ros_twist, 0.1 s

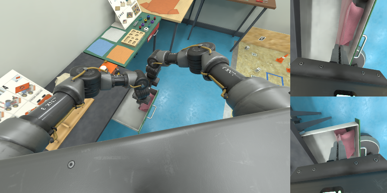R 576 -126 810, 6 8 -100, -57 -82 -10, 2. L 461 -46 810, 18 1 -98, -57 -82 -11, 3. Base. Head -10 62. Camera 114 -11 1538, 46 -8 -88, -17 -98 0

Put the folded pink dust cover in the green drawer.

right_twist: {linear: {x: 0.012, y: 0.018, z: -0.020}, angular: {x: 0.07, y: -0.10, z: 0.00}}
right_gripper: {position: 0.000}
left_twist: {linear: {x: 0.013, y: 0.018, z: -0.020}, angular: {x: 0.08, y: -0.01, z: 0.01}}
left_gripper: {position: 0.000}
cmd_vel: {linear: {x: 0.000, y: 0.000}, angular: {z: 0.00}}
head: {pan: 0.00, tilt: 0.00}
